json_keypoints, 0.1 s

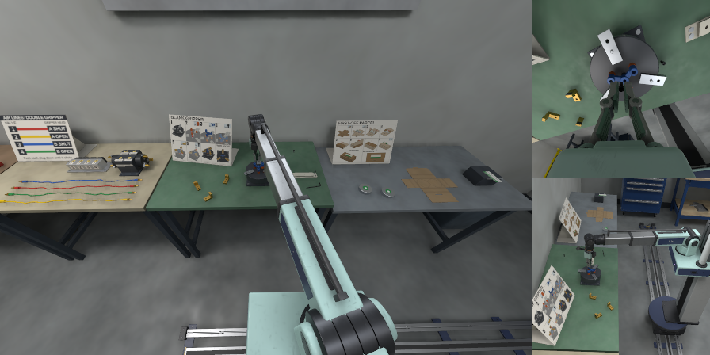R 819 205 150, 0 0 -100, -36 -93 0, 8. Base. Head -1 47. Camera 35 169 821, 68 -1 -73, -2 -100 0
{"arm": {"points": [819.1, 205.2, 269.8, 823.9, 218.4, 149.9, 813.9, 192.5, 149.8]}, "base": [0.0, 0.0, 0.000], "head": [-0.016, 0.817]}

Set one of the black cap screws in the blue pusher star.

{"arm": {"points": [810.1, 202.4, 259.8, 813.7, 214.6, 139.8, 806.0, 190.6, 139.8]}, "base": [0.0, -0.1, 0.000], "head": [-0.014, 0.816]}
